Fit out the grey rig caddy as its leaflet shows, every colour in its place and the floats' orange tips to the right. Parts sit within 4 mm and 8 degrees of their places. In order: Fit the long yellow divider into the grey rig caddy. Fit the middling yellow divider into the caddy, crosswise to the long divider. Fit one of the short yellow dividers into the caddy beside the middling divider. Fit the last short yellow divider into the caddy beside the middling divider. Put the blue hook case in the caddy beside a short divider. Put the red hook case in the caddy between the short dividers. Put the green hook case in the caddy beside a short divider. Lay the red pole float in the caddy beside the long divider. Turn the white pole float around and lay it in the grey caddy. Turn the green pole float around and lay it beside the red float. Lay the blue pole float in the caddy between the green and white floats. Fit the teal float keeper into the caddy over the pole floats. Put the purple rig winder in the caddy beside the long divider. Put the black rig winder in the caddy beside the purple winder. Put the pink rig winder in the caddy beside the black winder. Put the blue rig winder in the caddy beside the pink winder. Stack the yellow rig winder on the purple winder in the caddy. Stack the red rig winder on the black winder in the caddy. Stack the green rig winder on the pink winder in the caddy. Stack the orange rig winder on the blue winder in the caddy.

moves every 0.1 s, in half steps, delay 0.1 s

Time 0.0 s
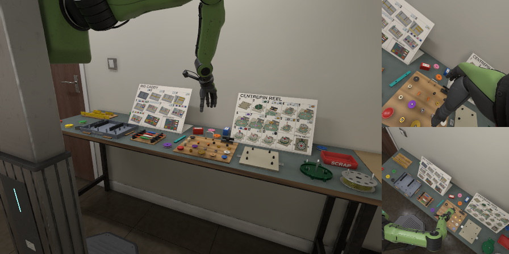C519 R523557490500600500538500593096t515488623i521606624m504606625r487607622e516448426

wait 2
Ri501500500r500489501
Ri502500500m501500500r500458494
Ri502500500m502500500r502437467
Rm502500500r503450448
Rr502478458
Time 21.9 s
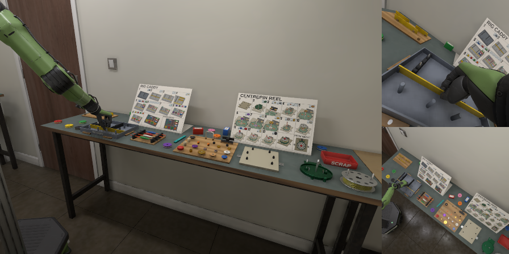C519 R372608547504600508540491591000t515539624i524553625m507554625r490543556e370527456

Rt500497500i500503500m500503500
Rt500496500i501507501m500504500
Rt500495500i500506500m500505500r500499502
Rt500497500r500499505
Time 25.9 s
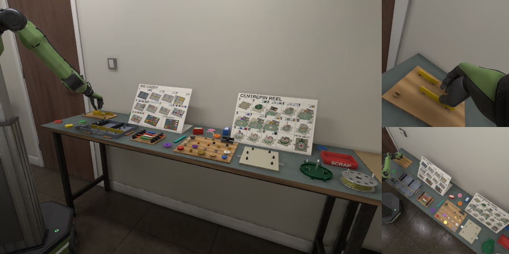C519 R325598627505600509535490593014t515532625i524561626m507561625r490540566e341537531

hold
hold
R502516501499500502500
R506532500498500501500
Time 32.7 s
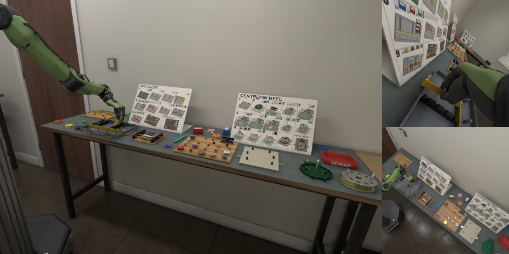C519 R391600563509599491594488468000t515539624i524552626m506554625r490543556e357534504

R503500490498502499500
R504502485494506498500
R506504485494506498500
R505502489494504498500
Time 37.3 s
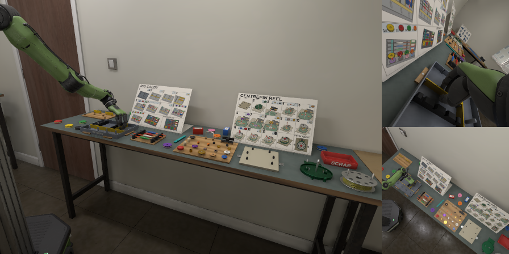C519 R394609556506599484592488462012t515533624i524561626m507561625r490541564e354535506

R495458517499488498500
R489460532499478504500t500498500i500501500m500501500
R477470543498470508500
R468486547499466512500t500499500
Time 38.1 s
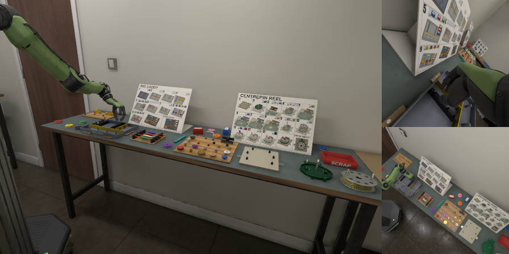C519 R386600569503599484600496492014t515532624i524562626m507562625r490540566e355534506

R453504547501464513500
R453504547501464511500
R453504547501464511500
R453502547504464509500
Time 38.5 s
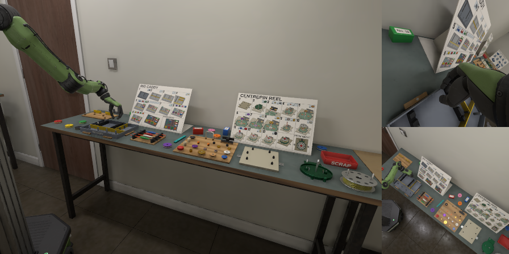C519 R376601578498599484598504518014t515532624i524562626m507562625r490540566e352535508

R451500546504464507500
R449500546504464507500
R449500548504464507500
R449498548505464506500
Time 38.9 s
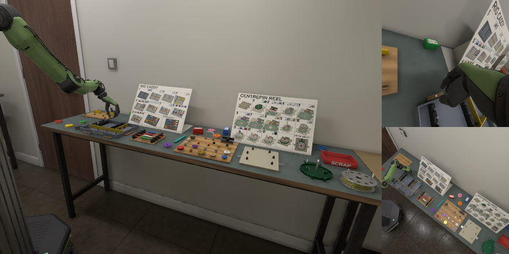C519 R367601588497599485590509542014t515532624i524562626m507562625r490540566e348537510

R447498545505464504500
R447494547507464504500
R445494547508464502500
R447494547508462500500
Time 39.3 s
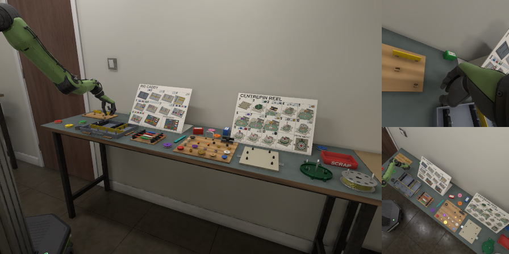C519 R356600597497599488576510564014t515532624i524562626m507562625r490540566e343538513

R445494547508462500500
R445492547511464499500
R443490546511464499500
R443490546511466497500
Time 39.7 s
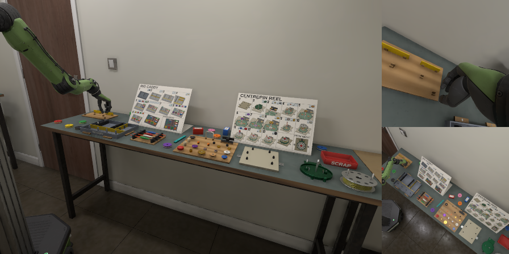C519 R345599607500600493556506582014t515532624i524562626m507562625r490540566e337539516

R441492546513466498500
R441494546514466496500
R448502537512470495500
R457508527511478497500
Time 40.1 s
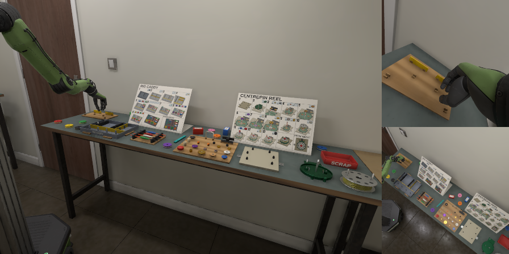C519 R334597617503600502535497594014t515532624i524562626m507562625r490540566e331540519

R473510513506488500500
hold
hold
hold
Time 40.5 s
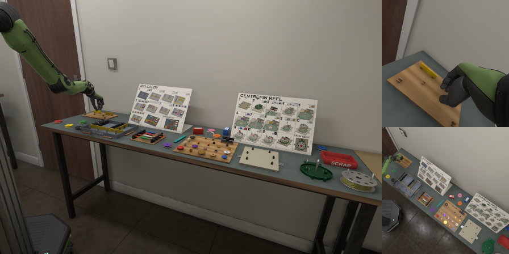C519 R328598621504600507525492597014t515532624i524562626m507562625r490540566e328540521

B505500496
B517500485
R499502502 B532499468
R500506506 B542498452
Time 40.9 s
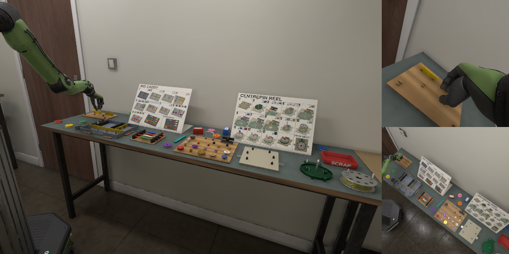C519 R328597623504600508525492596014t515532624i524562626m507562625r490540566e327540523

B542497449
R504502501 B531498462
R502496494 B514498478
hold
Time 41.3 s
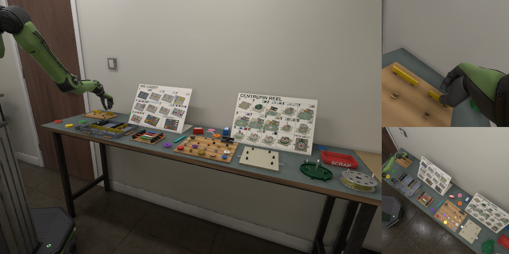C519 R343599633505600506535493593014t515532624i524562626m507562625r490540566e331540532

R496492491
hold
hold
hold
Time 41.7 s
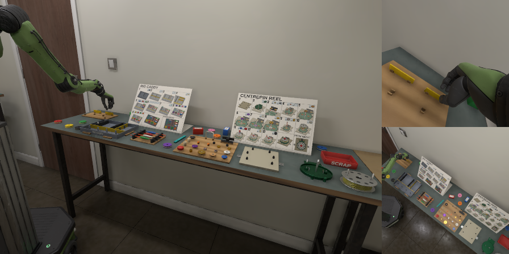C519 R344598630504600507536492593014t515532624i524562626m507562625r490540566e332540531

hold
hold
hold
hold
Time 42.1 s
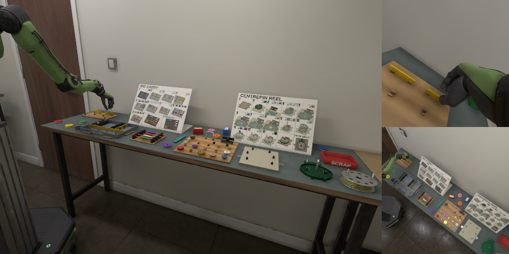C519 R344598631504600507536492593014t515532624i524562626m507562625r490540566e332540532

R501516504 B500500500
R502530507499500502500
R501534504
R499530502
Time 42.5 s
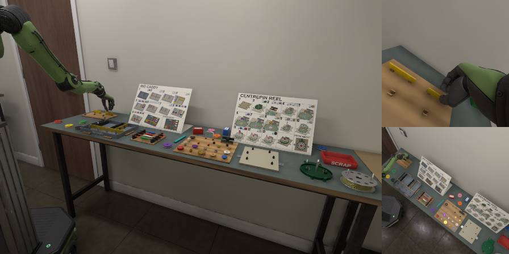C519 R344602632504600506536493593014t515532624i524562626m507562625r490540566e331539533

R500524500
R502520501499500502500
hold
R500504500
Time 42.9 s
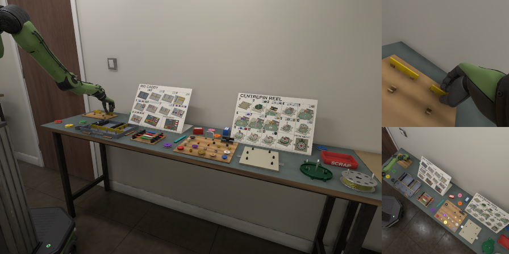C519 R344607632503600506536493593014t515532624i524562626m507562625r490540566e330538536

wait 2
Rt500505500i500494500m500495500
hold
Rt500505500i500494500m500495500
Rt500505500i500494500m500495500
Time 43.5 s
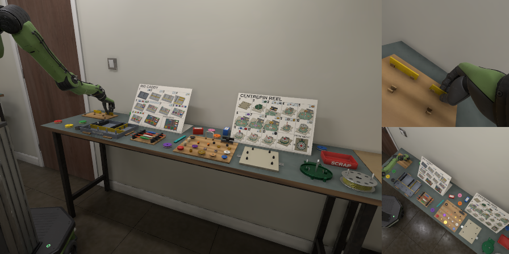C519 R344607632503600506536493593006t515536624i524557626m507557625r490540566e329538536

Rt500505500i500494500m500495500
Rt500505500m500495500
R501494498t501504498i499497498m499499499
R501484498501500498500t501508497i498495498m499498498r500500498
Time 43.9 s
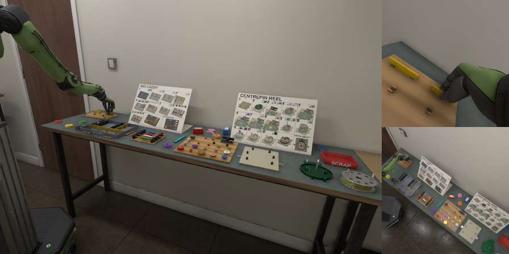C519 R344607632503600506536493593000t515538625i525553627m507553626r490540566e330538536

R507472496t501512495i498495497m499497497r500500497
R519464491499504496500i499497498
R542462479499508496500i499498498m500498499r500500497
R564468464498512493500t503511497i500499499m500496499r500500497
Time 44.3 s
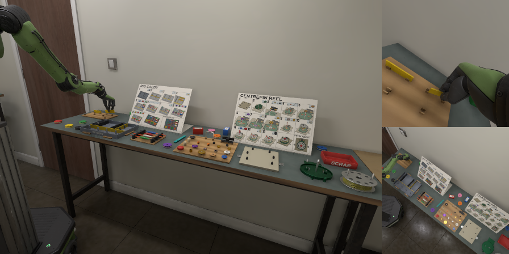C519 R347601631505600506537492592000t514538624i523550625m506554625r490540563e332539533

R580478452496516493500i500499499
R583484449496518493500i500499499m500495498r500500497
R576486451498516493500
R565488456498514493500
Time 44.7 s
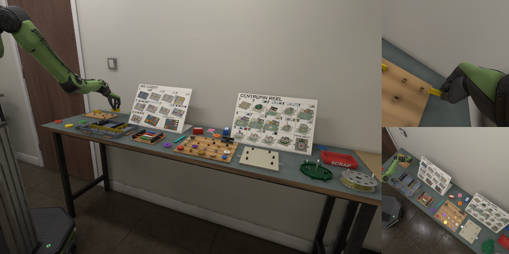C519 R363597621511599503547492588000t514538625i523550626m507554625r490540560e341539526

R546492471499508496500t503511496r500501498
R522496488499504498500
hold
R500498500r500501498
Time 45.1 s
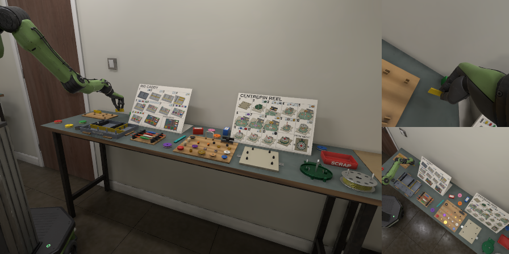C519 R371595616514599502552491585000t514538624i523550626m507554625r490541557e348538521

hold
B500500504
B500500515
B500500532
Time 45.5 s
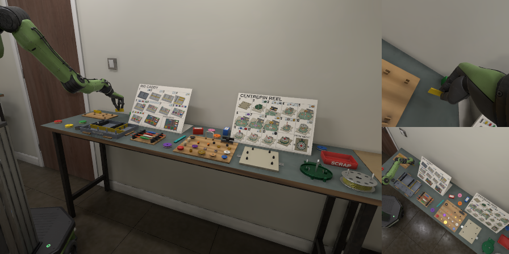C519 R370595617514599502551491585000t514538624i523550626m507554625r490542556e348538521

R495500503 B500500549
B500500562
B500500571
R498498501 B500500574
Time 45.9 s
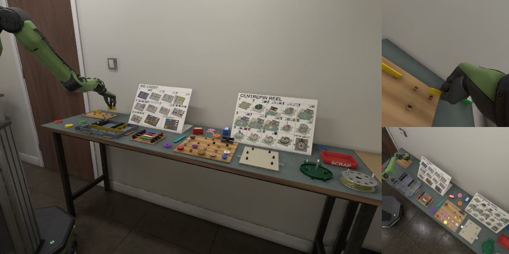C519 R347595630513599504538491592000t514538624i523550626m507554625r490542556e341538530

B500500573
B500500568
B500500559
R501500498 B500500545
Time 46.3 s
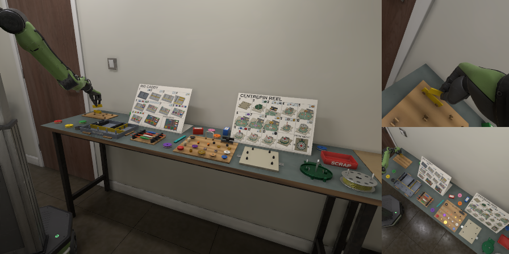C519 R313595643512599506519491598000t514538624i523550626m507554625r490542556e326538544

R502500499 B500500528
R504500499502500501500
R504500499 B493500502
B481500499
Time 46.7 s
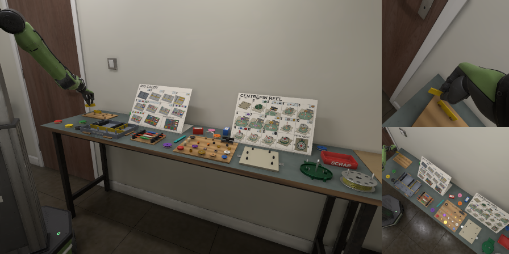C519 R301595646512599508512491599000t514538624i523550626m507554625r490542556e320538549

B467500499
B455500499
B446500499
R501498496 B438500500
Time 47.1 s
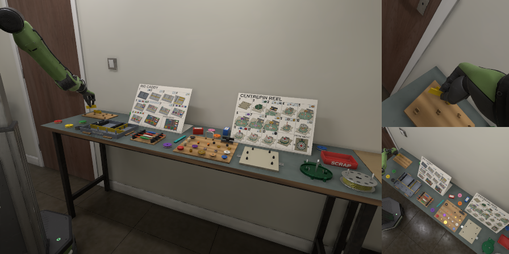C519 R309595634512599508512491599000t514538624i523550626m507554625r490542556e326538539

R501500498 B434500500
B431500500
B433500500
B436500500
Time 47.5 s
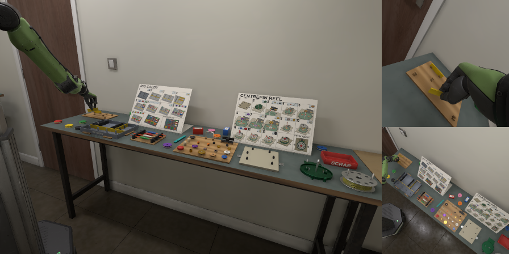C519 R323595610512599508512491599000t514538624i523550626m507554625r490542556e340538517

B443500500
B452500500
Rt504511496i500500499m499495497r500501500 B464500500
B476500500
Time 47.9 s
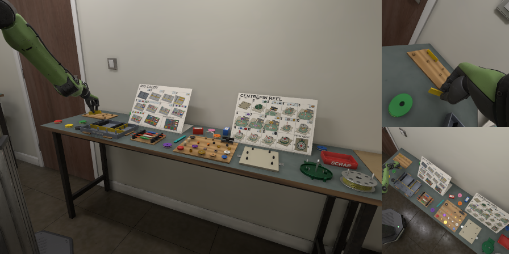C519 R335595591511599508512490599000t514538624i523550626m507554625r490542556e353538496

B489500500
B497500493
B501500479
R501502502 B501500460
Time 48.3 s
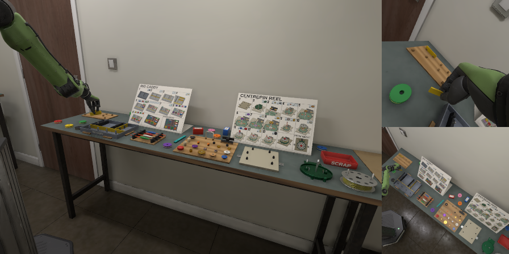C519 R339595587512599508513491599000t515538624i524550626m506553624r490543556e356538491

B500500445
R506498495 B499500434
B500500428
R501500498 B500500427
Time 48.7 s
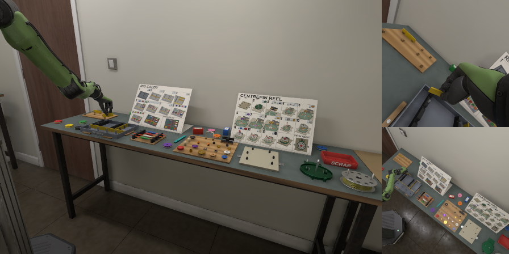C519 R367595579513599506529491595000t515538624i524550626m506553624r490543556e367538483

B500500431
B500500440
Rt502511497m500497499 B500500453
R498498499 B500500469
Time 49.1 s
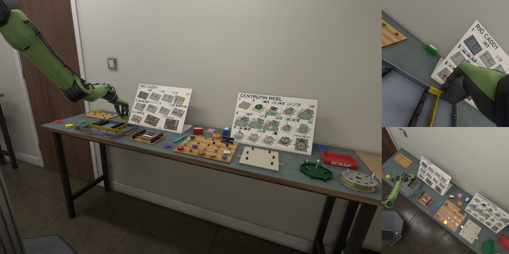C519 R397595564514599504546490588000t515538624i524550626m506553624r490543556e380538469

R497498503
R494498505
hold
R500500500
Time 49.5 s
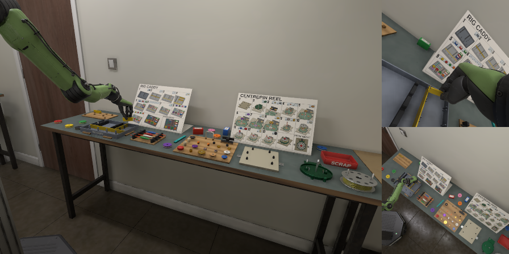C519 R402595561514599503549491587000t514538624i524550626m507554625r490543556e382538465

hold
hold
R498490508
R494482521
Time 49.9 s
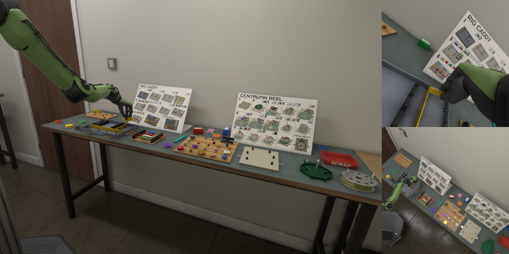C519 R402595561514599503549491587000t514538624i524550626m507554625r490543556e382538465

R480496540501496502500
R466520553502494507500
R458532552504492509500
R461528541502494507500
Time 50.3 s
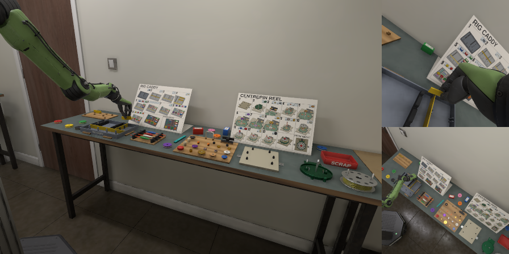C519 R397596570510599504547491588000t514538624i524550626m507554625r490543556e378537472

R476516520501496504500
hold
hold
hold
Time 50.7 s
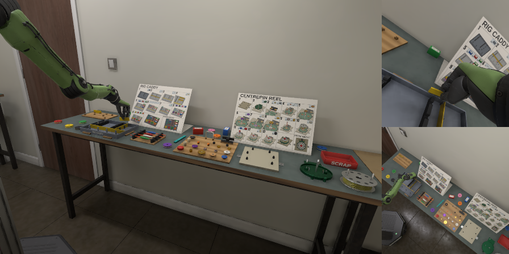C519 R393599574508600505545492589000t514538624i524551626m507554625r490543556e373536477

B499500499
B491500491
R500500500 B480500479
R504498495 B472501471
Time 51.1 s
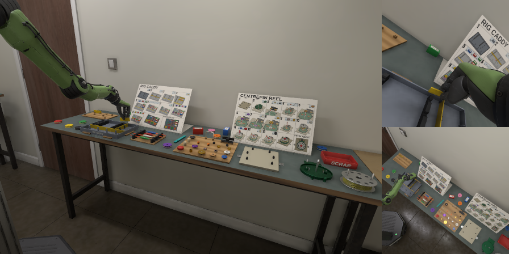C519 R395599571508600504546492588000t514538624i524551626m507554625r490543556e373536476

Rt503511496i500500499m499495497 B476501475
R502498494502500501500
R494502507
Ri500500499m500496498
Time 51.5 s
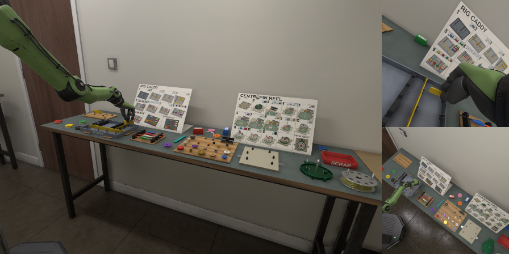C519 R406598555508600506551491585000t514538624i524551626m506553625r490543556e379536462

R497504510
hold
hold
hold
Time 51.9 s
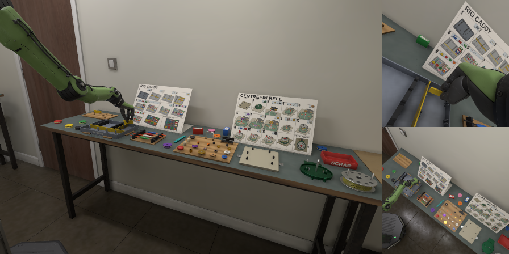C519 R405599558508600505551492586000t514539624i524551626m506553625r490543556e378536463

hold
R499508502
R502510499501498498500
R503510497
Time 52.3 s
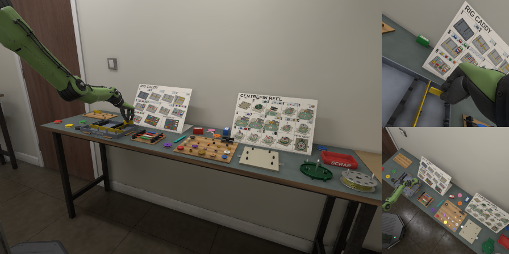C519 R405600558508600505551492586000t514539624i524551626m506553625r490543556e378536463

R501510498500498500500
R498510501
R498508501
R498506501
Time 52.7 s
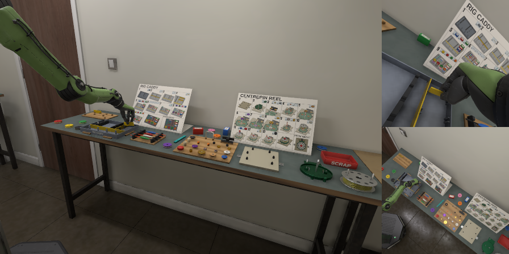C519 R405602558508600505550492586000t514539624i524551626m506553625r490543556e378536464

R498506499499500502500
R498508501
R499508502
R500510500
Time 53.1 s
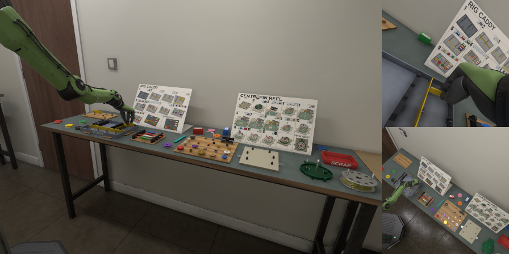C519 R405604558507600505550492586000t514539624i524551626m506553625r490543556e377536464

R501510498
R501508498
hold
hold
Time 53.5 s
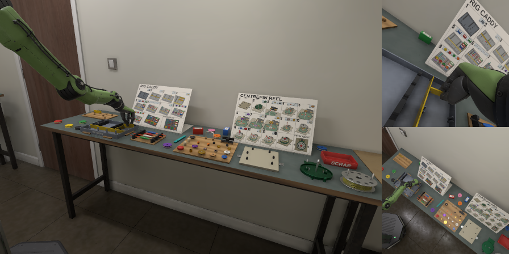C519 R405605558507600505550492586000t514539624i524551626m506554625r490543556e377536465

hold
R500506500
R502514499
R502516499499500502500
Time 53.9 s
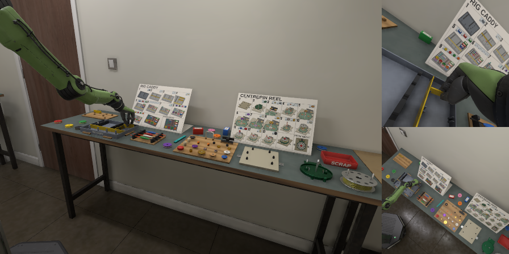C519 R405606558507600505550492587000t514539624i524551626m506554625r490543556e377536465

R502512501
hold
R501502498500500500500
hold
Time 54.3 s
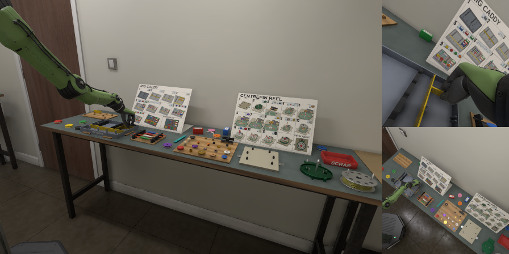C519 R405608558506600505550493586000t515539624i524551626m507554625r490543556e376535467

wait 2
Rt501506498m500498499
Rt500501500m500499500
Rt500499500i500502501m500502500
Rt500498500i501506502m500503500
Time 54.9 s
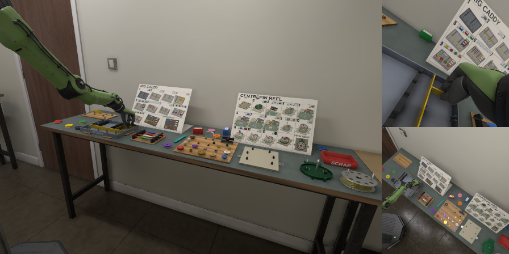C519 R405608558506600505550493586000t514538624i524551626m507554625r490543556e376535467

Rt500497500i501508502m500504500
R500500500t501494500i500510501m500506500r500499502
Rt501497500i499506499m500504500r500498506
Ri500506499r500497507
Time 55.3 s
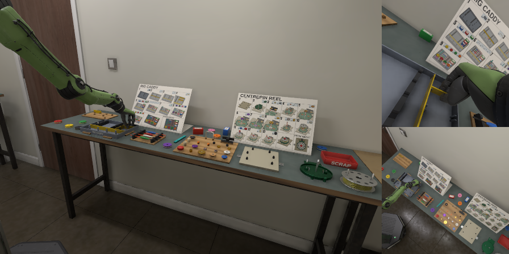C519 R405608558506600505550493586009t514534624i524558628m507559625r490543556e376535467

Ri500501498r500498506
Rr500499504
R500494500r500500503
R499484502
